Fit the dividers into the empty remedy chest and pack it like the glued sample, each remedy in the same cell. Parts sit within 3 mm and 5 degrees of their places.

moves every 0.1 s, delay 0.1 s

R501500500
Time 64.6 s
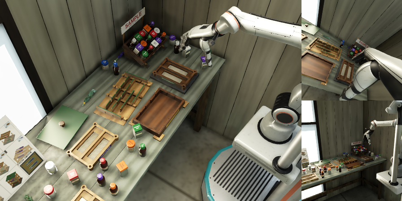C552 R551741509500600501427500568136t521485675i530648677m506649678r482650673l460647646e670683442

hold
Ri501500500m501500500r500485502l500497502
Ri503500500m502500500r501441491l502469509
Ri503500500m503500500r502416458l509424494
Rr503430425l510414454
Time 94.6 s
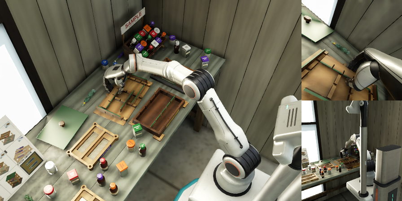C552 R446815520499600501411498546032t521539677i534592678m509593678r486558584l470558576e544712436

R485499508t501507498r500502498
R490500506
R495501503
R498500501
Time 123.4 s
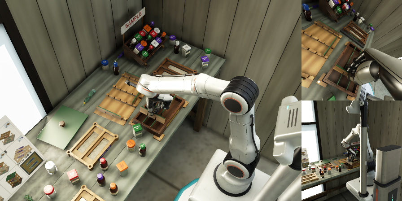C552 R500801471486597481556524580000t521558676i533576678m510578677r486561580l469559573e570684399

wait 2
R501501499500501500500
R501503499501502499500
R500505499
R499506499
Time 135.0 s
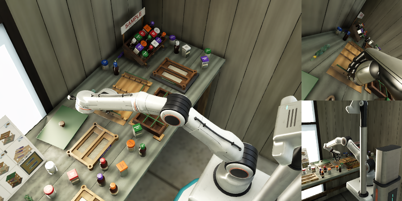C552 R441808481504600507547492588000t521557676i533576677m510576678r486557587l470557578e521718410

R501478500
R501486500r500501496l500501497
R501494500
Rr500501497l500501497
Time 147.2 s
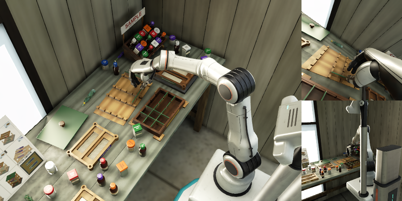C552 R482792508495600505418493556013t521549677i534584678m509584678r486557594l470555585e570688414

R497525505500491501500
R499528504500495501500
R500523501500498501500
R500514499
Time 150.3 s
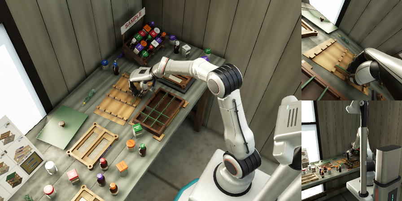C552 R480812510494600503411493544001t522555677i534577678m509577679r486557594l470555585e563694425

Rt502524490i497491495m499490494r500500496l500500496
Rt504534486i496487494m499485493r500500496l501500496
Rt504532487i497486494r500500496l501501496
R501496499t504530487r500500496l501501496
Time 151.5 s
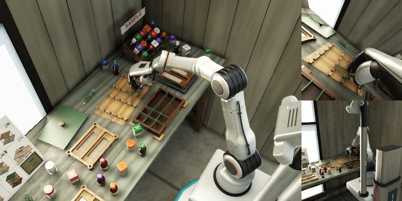C552 R480801510494600504411493545000t522558676i534577678m510577678r486558581l469558574e566691421

hold
Rr500502499l500501499
R500495499
R500489499
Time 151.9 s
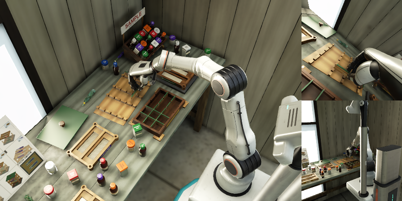C552 R480801510494600503411493545000t522558676i534577678m509577677r486560580l469559572e566691421

R502480499500502500500
R504472498500505499500
R506472496499508499500
R506481495499509499500
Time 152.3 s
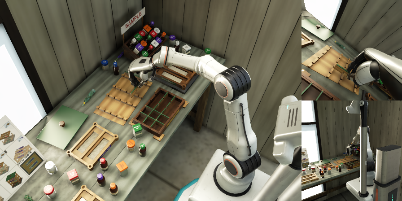C552 R481791510495600504413494549000t522558676i534577678m509577677r486561580l469560572e568689417

R507492496499510498500
R507497496499510498500
R508498495499510498500
R508499494499512498500
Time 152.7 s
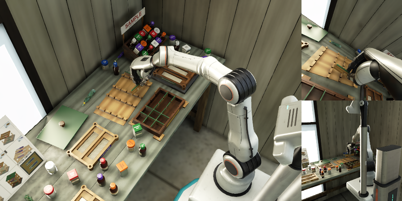C552 R484788508497600502422496562000t522558676i534577678m509577677r486561580l469560572e571687412

R509499494499513498500
R509499494499512497500
R509500494498512497500
R510500494498513498500
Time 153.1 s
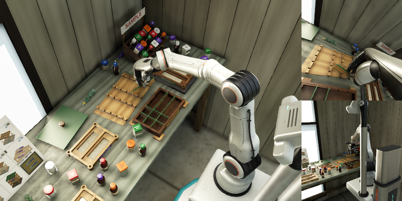C552 R488788506500600500435500576000t522558676i534577678m509576677r486561580l469560572e572685408

R511499494498515498500
R511499493498516498500
R512499493498516498500
R512500493497517497500t502529488i496485494
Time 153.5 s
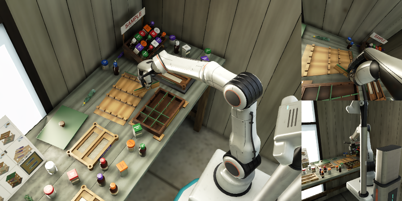C552 R492788503501600497455503589000t522558676i534577678m509577678r486561580l469560572e573684405

R513500493497517497500
R513499493497518498500
R513499493497518499500
R513500493497517498500
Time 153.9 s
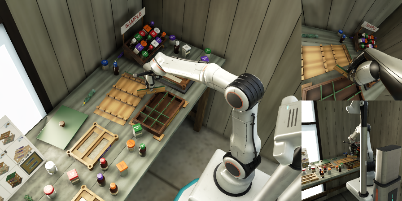C552 R498787500501600492481508598000t522558676i533577678m509577677r486561580l469560572e574684402

R514501492496517498500
R514500492496518499500
R513500492496518499500
R513500492496518499500
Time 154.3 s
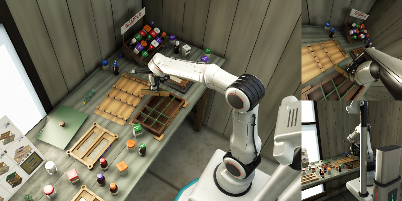C552 R503787497498599487508513599000t522558676i533577678m509577677r486561580l469560572e574684401

R513500492497517499500
R513500492497517500500
R512501493496515500500
R510501495497511500500
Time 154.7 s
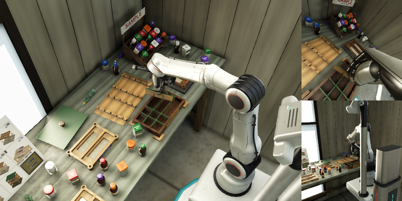C552 R509787494493599485534517593000t522558676i533577678m509577677r486561580l469560572e574683401

R508504496497510500500
R508509495497510500500
R507517495498509500500
R506525496499507500500
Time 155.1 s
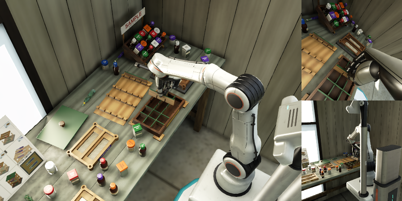C552 R512791492490598482548520585000t522558676i533577678m509577677r486561580l469560572e574684402

R504526497499504500500
R502520499
R501511499
R501503499
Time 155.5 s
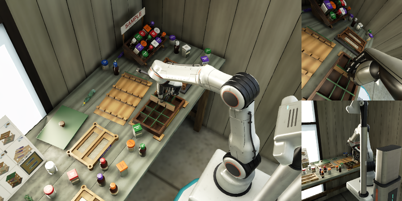C552 R513801491489598482553521582000t522558676i533577678m509577677r486561580l469560572e571685405

hold
R501499500
hold
R501499500500501500500
hold
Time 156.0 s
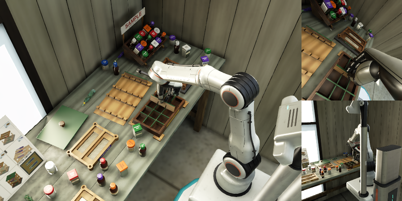C552 R513801491489598482552521582000t522558676i533577678m509577677r486561580l469560572e571685405

R501500500502499499500
R501502500504499499500t501528488i497484493m499486493
R500503499503499499500
R500504499
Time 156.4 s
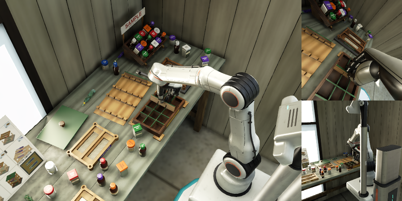C552 R513802491490598485552518583000t522558676i534577678m508577678r486561580l469560572e571685405

R500503499
R501502499
R502501499
R502500499
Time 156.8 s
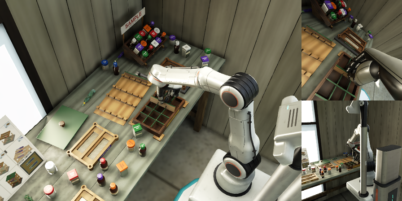C552 R513803491490598485552517584000t521558676i534576678m508577678r486561580l469560572e570685405

hold
R501501500
hold
R501500501
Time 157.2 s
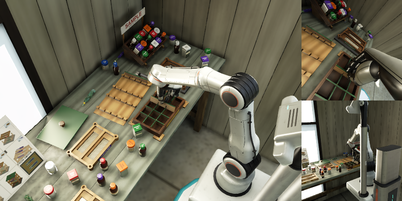C552 R513803491490598485552517584000t522558676i534576678m508577678r486561580l469560572e570685405

R502500501
R502500501
R502500501
R502500501501500500500
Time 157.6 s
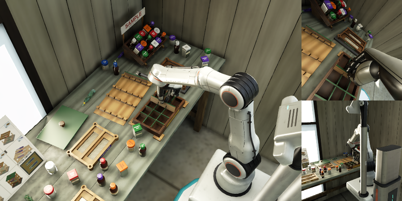C552 R514803492490598485552518584000t522557676i534576678m508576677r486561580l469560572e570685405

R500499498505500497500
R498499495508500494500
R496500494510500493500
R496501493511500493500
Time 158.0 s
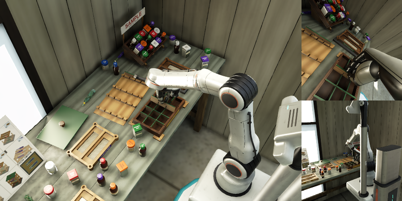C552 R513803491496600493553508584000t522557676i534576678m508576678r486561580l469560572e570685404

R496501493511500493500
R496501493511500493500
R497501495507500495500
hold
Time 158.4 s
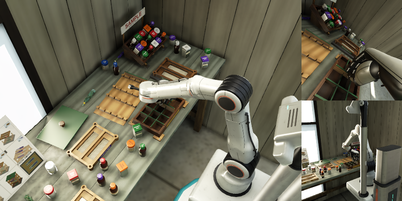C552 R512803489506599509553489584000t522557676i534576678m508576678r486561580l469560572e566686403

R501500500
hold
R501499500
R500497500
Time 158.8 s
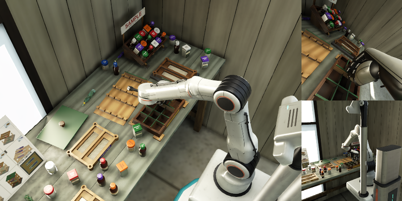C552 R512803489507599510553488584000t522557676i534576678m508576678r486561580l469560572e565686403

R500494499
R501492499
R501491500499500501500
R502494502498500502500
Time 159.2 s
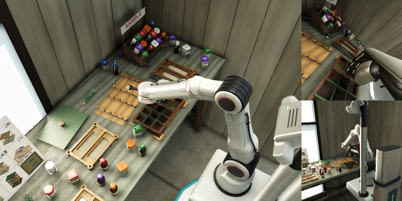C552 R512801489507599510553488584000t521557676i534576678m508576678r486561580l469560572e566686402

R503497503496500503500
R504499503492500505500
R505499505489500507500
R505499506489500508500
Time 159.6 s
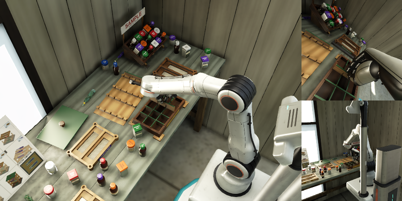C552 R512800490501600500553499585000t521557676i534576678m508576678r486561580l469560572e568685402

R504498506490500508500
R503498504492499506500
R502498502495499504500
hold
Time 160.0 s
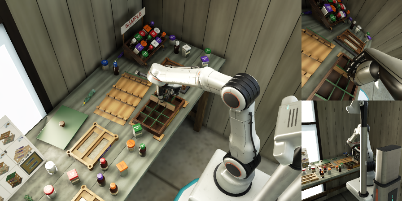C552 R513800491491599486552517584000t521557676i534576678m508576678r486561580l469560572e571685404

hold
hold
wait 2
R501500500i495484493
R502500500
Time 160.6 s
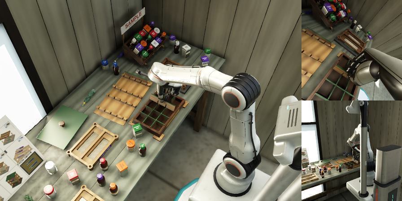C552 R513800491490598485552518584000t521557676i534576678m508576678r486561580l469560572e572684404

R502500500
hold
hold
R500500499501501499500
R499500499502501498500
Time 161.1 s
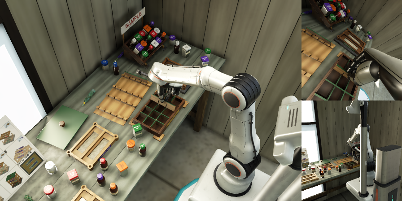C552 R514800491490598485552518584000t521558676i532577678m508576678r486561580l469560572e572684404

R499499499502500497500
R499499499502499498500
hold
R500500499501500499500
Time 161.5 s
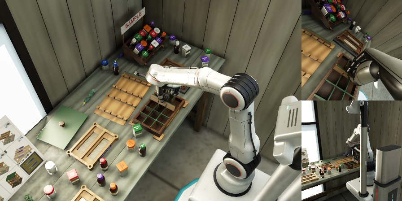C552 R513800491493599488553513584000t521558676i532577678m508576678r486561580l469560572e570685404

hold
hold
Rt501527489
R502502500499500501500
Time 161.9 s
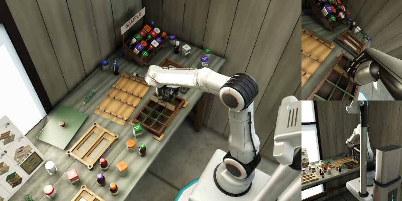C552 R513800491494599489553512584000t521558676i532577678m508576678r486561580l469560572e570685404

R502504500
R501505500
R500505500
R500503499
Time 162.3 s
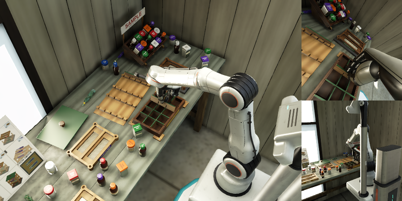C552 R513802491494599488553513584000t521557676i532577678m508576678r486561580l469560572e570685404

R501501499
R502500499
R502501499
hold
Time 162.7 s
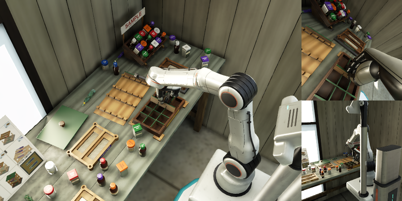C552 R513803491494599488552513584000t521557676i532577678m508576678r486561580l469560572e569685405

R500501500
hold
R501501500
R501500501
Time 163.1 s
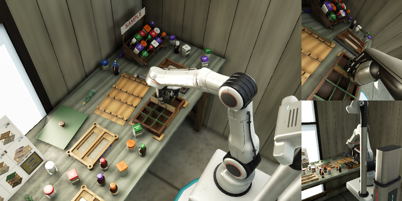C552 R513803491494599488553513584000t521557676i532577678m508576678r486561580l469560572e569685405

R501500501
R502500501
R502499501501500500500
R500499498505500497500
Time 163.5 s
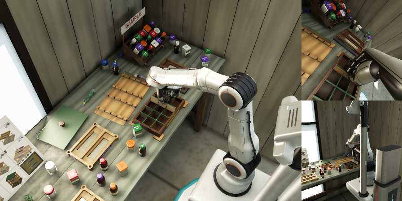C552 R514804492494599488553513584000t521557676i532577678m508576678r486561580l469560572e569685405

R497499495509500494500
R496500493511500493500
R496501493510500493500
R496501493511500493500
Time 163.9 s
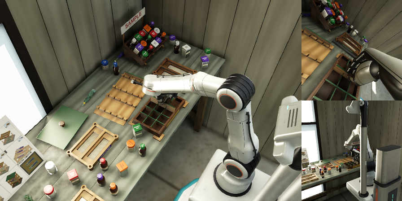C552 R513804490502600501553498585000t521557676i532577678m508576678r486561580l469560572e568685403

R496501493510500493500
R498501495506500495500
hold
hold
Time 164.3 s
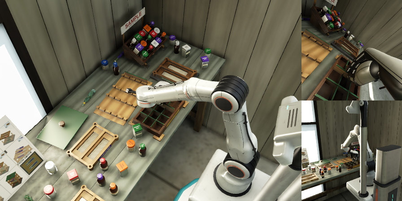C552 R512804489510599513552483584000t521557676i532577678m508576678r486561580l469560572e563686403

hold
R500500500t500527489
R500502500
R501504499
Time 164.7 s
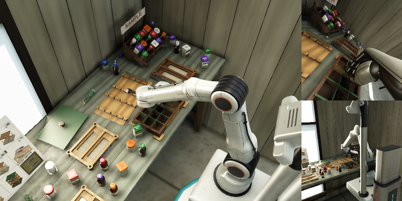C552 R511804489510599513552484584000t521557676i532577678m508576678r486561580l469560572e563687403

R501504499
R501504500
R501504500
R501505500
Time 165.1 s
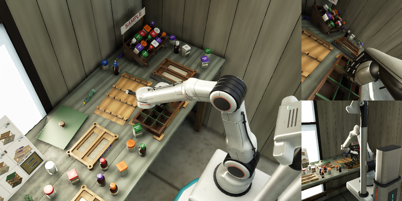C552 R512806489510599513552484584000t520557676i532577678m508576678r486561580l469560572e562687404

R500505500
R500504500
R501503499
R501504499
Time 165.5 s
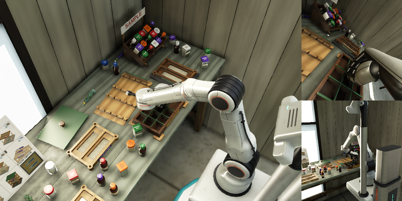C552 R511809489510599513552484584000t520557676i532577678m508576678r486561580l469560572e561688404

R501505500
R501503500
hold
R501502500
hold
hold
R501500500
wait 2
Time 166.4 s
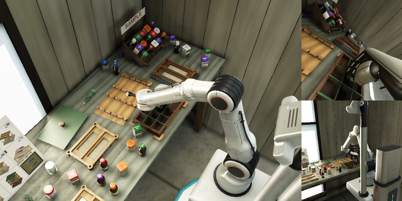C552 R511810489510599513552484584000t520557676i532577678m508576678r486561580l469560572e560688405

hold
R501499500
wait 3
Rt500519493i499488495m500490495
Rt500506499i500497499m500497499
Rt500499500i500501500m500501500
R500500500t500499500i499502500m499502500
Rt500499500i499502500m500502500
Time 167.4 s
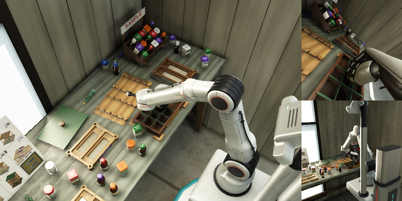C552 R511809489510599513552484584000t521556677i533577678m509577678r486561580l469560572e560688405

Rt500498500i499502500m500502500r501500500l499500500
Rt500495499i500505500m500505500r501499502l500499502
Rt500495500i501506500l500498505
Rm500503500r499497509l502497508
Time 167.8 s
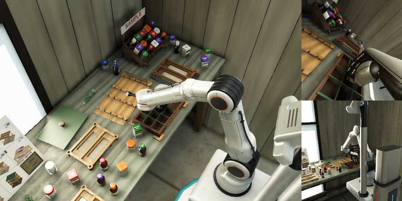C552 R511810489510599513552484584006t521553676i532580678m508580678r487561580l468559572e560688405

Rt501499500i502503500r499498506l501499504
R501498500t501500500i502502501l502497505
R501494500r500500503l501498504
R501487500
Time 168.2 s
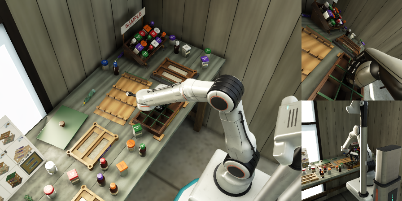C552 R511810489510599513552484584013t521550676i534585678m508583678r486558587l469556579e560688405

R499474502r500500503l500500502
R497464506i499498500r500500503l500501502
R491463516500499501500r500500503
R484472526499499501500
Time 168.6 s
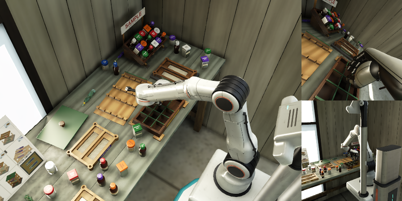C552 R511799490510599513552484584013t521550676i534586678m508583678r486558591l469555583e564686402

R478484536498499501500
R474494543498498501500m501501500r500499501
R473499545499498501500
R473499544500498502500
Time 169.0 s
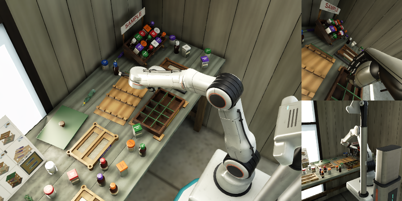C552 R501791505508599510551487585013t521550676i533584678m509583678r486557593l469556584e558690409

R472499545500498503500
R472499544500498503500
R472500545500497502500
R473502543500497502500
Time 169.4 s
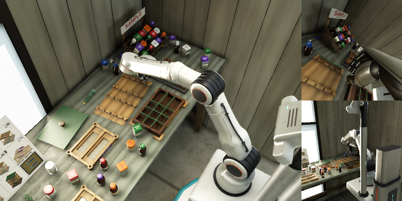C552 R489791525506599508549490587013t521550676i533584678m509584678r486557594l469556584e547700422

R477510539
R481518531501499502500
R487525520501499503500
R493527512501499502500
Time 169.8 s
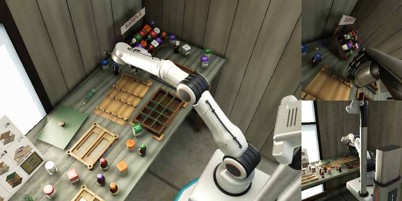C552 R478796541506600506547492588013t521550676i533584678m509584678r486557594l469556584e538717435

R497521506
R499515501
R500506499
hold
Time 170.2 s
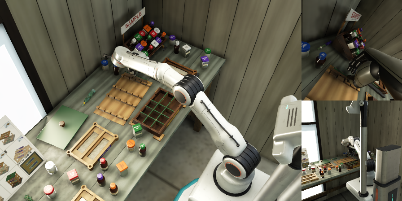C552 R476805545504600506546493588013t521550676i533584678m509584678r486557594l469556584e535722438

hold
hold
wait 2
R500498500
hold
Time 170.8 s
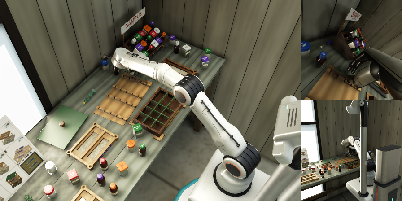C552 R476806545504600507546492588013t521550676i533584678m509584678r486557594l469556584e535722438

hold
R501500499
R501502499
R501505499
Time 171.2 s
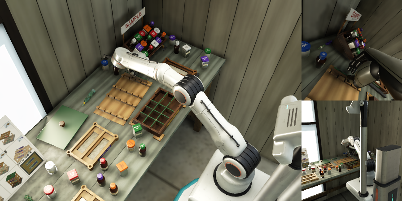C552 R476806545504600507546492588013t521550676i533584678m509584678r486557594l469556584e535722438

R501509499
R501511499
R501509499
R501505499
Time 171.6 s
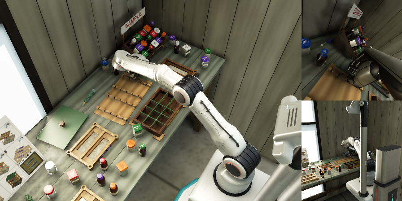C552 R476811545504600507546492588013t521550676i533584678m509584678r486557594l469556584e535723438

R501502499
hold
hold
Rt500502500i500496500m500497500
Rt500505500i500494500m500495500
